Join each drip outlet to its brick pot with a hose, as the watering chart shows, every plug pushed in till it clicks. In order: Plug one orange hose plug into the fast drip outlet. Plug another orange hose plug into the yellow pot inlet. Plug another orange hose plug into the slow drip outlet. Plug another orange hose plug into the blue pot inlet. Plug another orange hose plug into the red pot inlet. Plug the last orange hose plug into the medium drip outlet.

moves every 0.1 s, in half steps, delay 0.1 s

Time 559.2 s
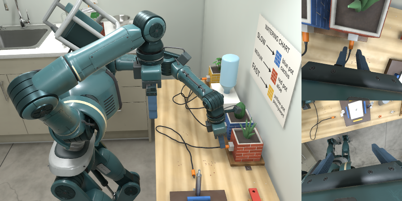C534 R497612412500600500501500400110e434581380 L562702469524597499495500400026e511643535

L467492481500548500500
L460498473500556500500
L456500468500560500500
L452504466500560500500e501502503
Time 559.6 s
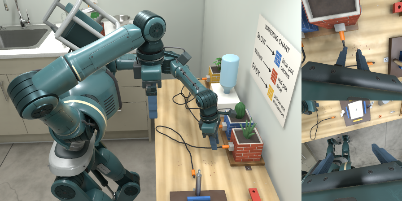C534 R497612412500600500501500400110e434581380 L553701464521597489454500411026e511643539

L450508463500560500500e500502496
L449512460500562500500e499508493
L447516459502562501500e498512487
L451516461502560501500
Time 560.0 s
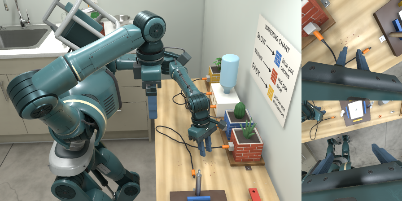C534 R497612412500600500501500400110e434581380 L542704455514597482419501441026e511645537

L458516465500560500500
L464520471500560500500
L472520477500556500500
L481518485500548500500
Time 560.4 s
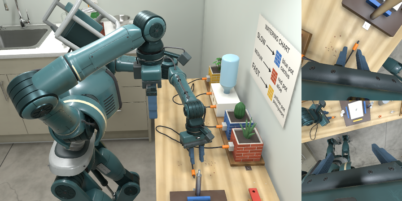C534 R497612412500600500501500400110e434581380 L534708449505597478402501482026e510649534

L489514491500538500500
L497506498500522500500
L500502500500508500500
L500500500
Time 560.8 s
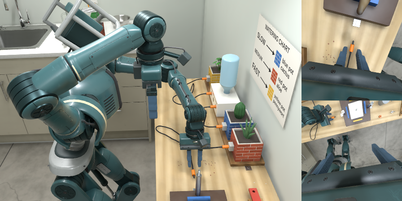C534 R497612412500600500501500400110e434581380 L533709448500597477400500500026e510651532

hold
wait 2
L498516499
L498534499500502500500e498512495
L498542499e497516498
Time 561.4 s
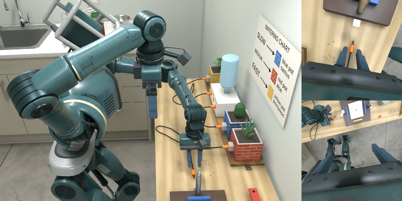C534 R497612412500600500501500400110e434581380 L532712447500597478400500500026e510652532

L498540499e497516498
L498534499
L500524500500500500474
L500512500
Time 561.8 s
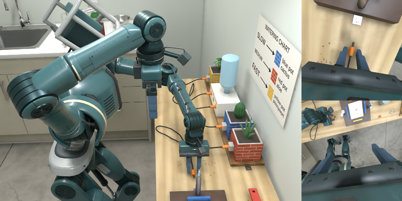C534 R497612412500600500501500400110e434581380 L532720447500597478400500501026e509655531

hold
hold
L502498501
L504482505
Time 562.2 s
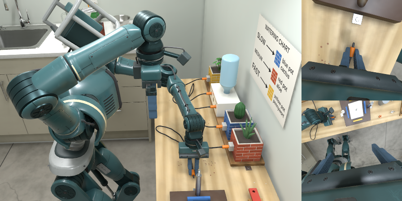C534 R497612412500600500501500400110e434581380 L532720447500597478400500501012e509655531

L503462506500498500500
L504456514500486500500
L504460521500472500500
L511460534500458500500
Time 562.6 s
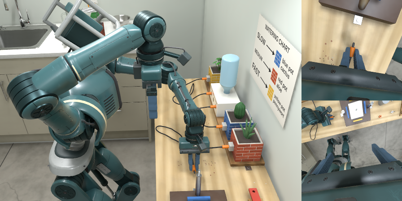C534 R497612412500600500501500400110e434581380 L533714449501597478400500496012e510652533

L513458546499448502500
L517460564499442502500e504468558
L519464581502438501500e501464567
L522470592502438501500e495470578
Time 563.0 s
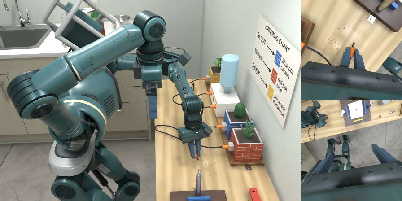C534 R497612412500600500501500400110e434580380 L535705459509597479408500461012e511646544

L523474602500438500500
L523478607500442500500
L522484608501446503500
L524490608501448503500
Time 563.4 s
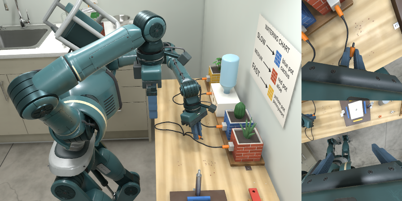C534 R497612412500600500501500400110e434581380 L541699483518597486439500421012e508641566

L524492608502450501500e472488574
L522494608502452501500e468486569
Re500502500 L520498608500452500500e467492564
L522502604500454500500e467502559
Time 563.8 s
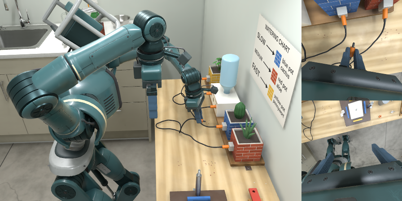C534 R497612412500600500501500400110e434581380 L545697504522597493468500405012e503639578

L524500601500458500500e465496554
Re499504502 L520508596502468501500
L520506591502482501500
L523510593
